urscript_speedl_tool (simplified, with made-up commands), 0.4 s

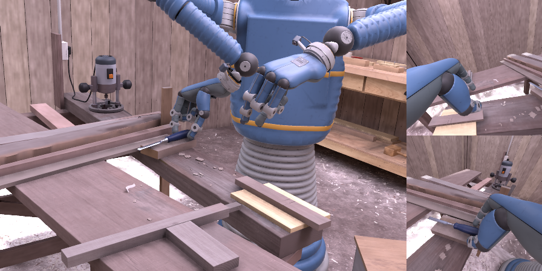R -45 456 1485, -28 91 -31, -77 -2 64, 27, tips 27 38 198, 28 110 200, 11 71 110, -19 66 98. L 155 310 1167, -41 91 3, 64 27 72, 25, tips 26 -39 198, 28 -110 200, 11 -70 119, -18 -65 107. Camera 510, 2 30 95, 100 -5 0

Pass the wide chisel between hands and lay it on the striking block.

right: speedl(in_tool([0.003, 0.001, -0.059, 0.01, 0.00, -0.02]), a=5)
right: rq_move(213)
right: set_thumb([0.000, 0.010, 0.000])
right: set_index([0.000, 0.000, 0.000])
right: set_middle([0.000, -0.001, 0.005])
right: set_ring([0.000, -0.004, 0.016])
left: speedl(in_tool([0.000, -0.001, 0.001, 0.00, 0.00, 0.00]), a=5)
left: rq_move(214)
left: set_thumb([0.000, 0.000, 0.000])
left: set_index([0.000, 0.000, 0.000])
left: set_middle([0.000, 0.000, 0.000])
left: set_ring([0.000, 0.000, 0.000])
